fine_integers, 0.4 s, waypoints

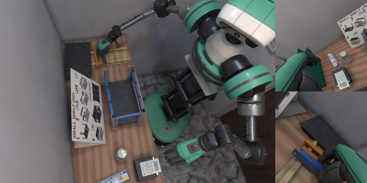R 492 -475 56, 0 0 -100, 100 -1 0, 8, tips 16 35 124, 24 58 125, 5 57 125, -13 55 122, -27 55 109. L 398 346 435, 0 0 -100, -100 0 0, 96, tips 15 12 123, 21 -106 124, 4 -106 125, -13 -107 122, -28 -104 102. Base. Camera 671 336 1228, -24 -34 -91, -93 36 10
49245,-47455,5633,-22357,-22054,-51,788,1606,3499,12443,2407,5849,12548,460,5725,12470,-1265,5513,12187,-2714,5460,10909,39773,34618,43452,22209,-22213,-6,9600,1503,1198,12309,2111,-10566,12424,395,-10619,12530,-1255,-10691,12154,-2816,-10437,10222,0,0,0

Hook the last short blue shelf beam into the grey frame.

49238,-47442,9221,-22357,-22060,-44,0,1980,7201,10555,2002,3747,11570,486,4845,12016,-1186,4847,11911,-2707,5531,10909,39745,34655,43455,22212,-22215,-2,9600,1502,1198,12309,2111,-10565,12424,395,-10619,12530,-1256,-10691,12154,-2817,-10437,10222,-16,-3,1
